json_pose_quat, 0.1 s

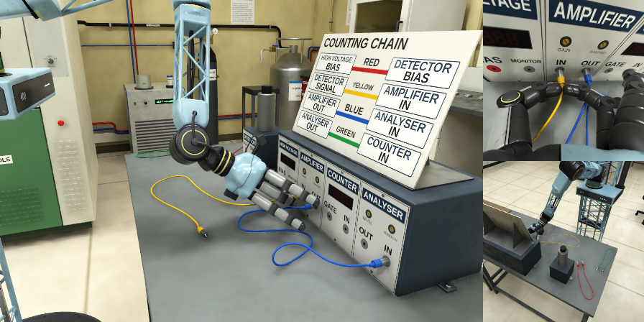R 754 -206 50, 85 -10 -52, -4 -99 13, 0, tips 0 -15 157, 30 111 168, 0 8 159, -30 112 167. Camera 442 -917 418, 24 91 -33, 97 -26 0
{"arm": {"position": [0.754, -0.206, 0.050], "rotation": [0.067, 0.873, 0.013, 0.483], "gripper": 0.000, "thumb": [0.000, -0.015, 0.157], "index": [0.030, 0.111, 0.168], "middle": [0.000, 0.008, 0.159], "ring": [-0.030, 0.112, 0.167]}}

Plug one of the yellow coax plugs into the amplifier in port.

{"arm": {"position": [0.756, -0.205, 0.053], "thumb": [0.000, -0.009, 0.155], "index": [0.030, 0.107, 0.170], "middle": [0.000, 0.000, 0.155], "ring": [-0.030, 0.108, 0.169]}}
